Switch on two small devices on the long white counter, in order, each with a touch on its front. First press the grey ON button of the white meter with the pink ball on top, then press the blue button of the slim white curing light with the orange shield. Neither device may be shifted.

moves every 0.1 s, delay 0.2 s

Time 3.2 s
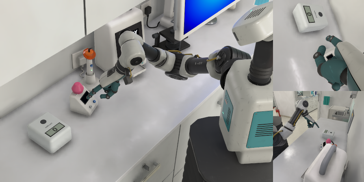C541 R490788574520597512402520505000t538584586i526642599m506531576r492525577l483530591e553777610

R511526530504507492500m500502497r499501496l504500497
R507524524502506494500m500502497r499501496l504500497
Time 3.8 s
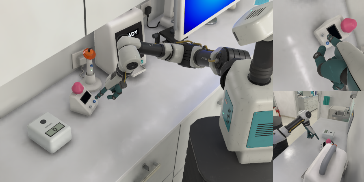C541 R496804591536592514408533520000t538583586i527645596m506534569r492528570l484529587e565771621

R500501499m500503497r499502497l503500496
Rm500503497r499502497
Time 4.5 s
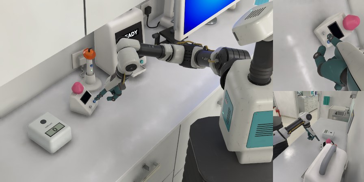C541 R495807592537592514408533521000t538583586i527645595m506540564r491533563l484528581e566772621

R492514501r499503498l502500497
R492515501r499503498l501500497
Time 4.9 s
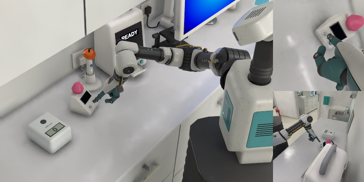C541 R493811593537592514408534521000t538583586i527645595m506540564r490536560l484527577e566775619

R497509500l500500497
R498505499l500501497
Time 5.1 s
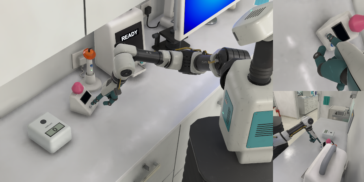C541 R491814594537592514408533521000t538583586i527645595m506540564r490538559l484527575e565777617

R499503500l500501497
R499501500i500503496l501501497
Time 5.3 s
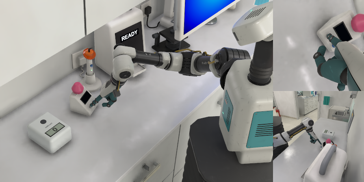C541 R490817594536592514408533520000t538583586i527645595m506540564r490538558l484527574e566779616

R500501500i500504495l501501497
R501498499i499503495l501501497
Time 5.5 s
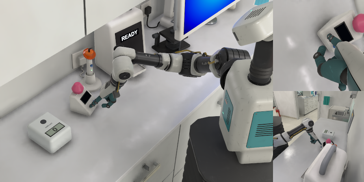C541 R490818594536592514408533520000t538583586i527645595m506540564r490538558l483528572e566779616

R503492498i499503495l501501497
R505486497i499503495l501501497
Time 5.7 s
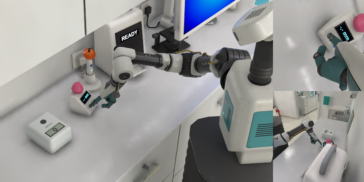C541 R490818594536592514408533520000t538583586i527647592m506540564r490538558l483528570e566779616

R506482497i500502496l500501497
R506482496i501500500l500501497
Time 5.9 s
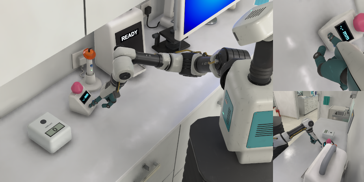C541 R490817594536592514408533520000t538583586i527647592m506540564r490538558l483529569e566779616

R506485496i501499501l500501497
R504489497l501501497
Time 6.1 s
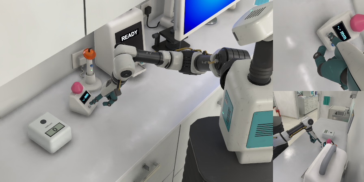C541 R491814594536592514408533520000t538583586i526648591m506540564r490538558l482529567e566777618

Ri501500500l501502497
R501497499i500502498l500502497
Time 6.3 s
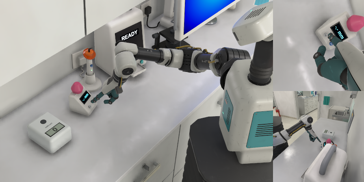C541 R493811593536592514408533520000t538583586i527646593m506540564r490538558l482530565e566775619

Rl500502497
Ri500500499l500502497
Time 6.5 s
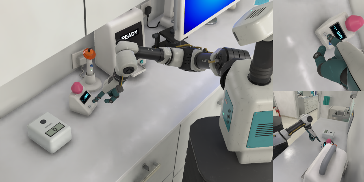C541 R493810593536592514408533521000t538583586i527645596m506540564r490538558l482531563e565775619

Ri500498502l500502497
R501497500501502501500i500497503l500502497
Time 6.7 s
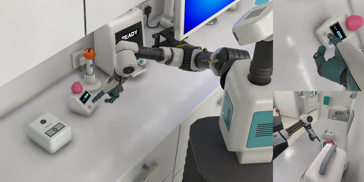C541 R493810593536592514408533520000t538583586i527646594m506540564r490538558l481532562e566774619

R501495501502504502500l500502497
R502495504504506503500
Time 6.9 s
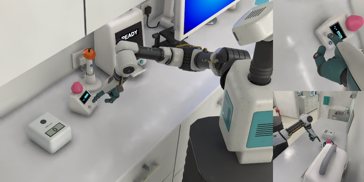C541 R493810593536592514408533521000t538583586i527645595m506540564r490538558l480533559e566774619

R502496507505509504500l500502498
R501497511506512506500l500502498
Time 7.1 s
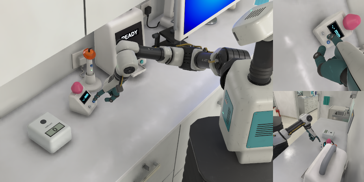C541 R493809593535593514408531524000t538583586i527643596m506540564r490538558l480534558e566774620

R501498513507513507500l500502498
R501498515508514508500l500502498
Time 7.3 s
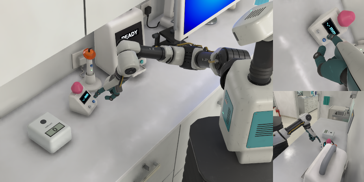C541 R493809595533593515409527532000t538583586i527643596m506540564r490538558l479535556e566773620

R501498516508515509500
R501499518507515510500
